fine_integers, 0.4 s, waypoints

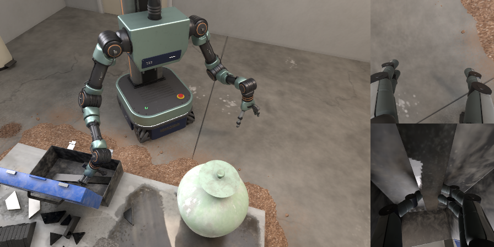R 317 -575 70, -22 -54 -82, 86 -50 10, 31, tips 0 -27 145, 12 23 147, -12 19 147. L 498 379 248, 22 15 -96, 5 -99 -14, 126, tips 0 75 145, 12 -74 147, -12 -74 147. Camera 1087 -469 1226, -55 38 -74, 50 86 6
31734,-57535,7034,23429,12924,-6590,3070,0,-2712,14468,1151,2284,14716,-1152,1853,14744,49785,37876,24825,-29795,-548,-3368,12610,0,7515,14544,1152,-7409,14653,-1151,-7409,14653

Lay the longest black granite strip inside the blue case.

31745,-57536,7036,23437,12940,-6580,3247,0,-2927,14487,1151,2443,14720,-1152,2038,14734,49778,37877,24822,-29801,-549,-3375,12610,0,7515,14544,1152,-7410,14652,-1152,-7410,14652
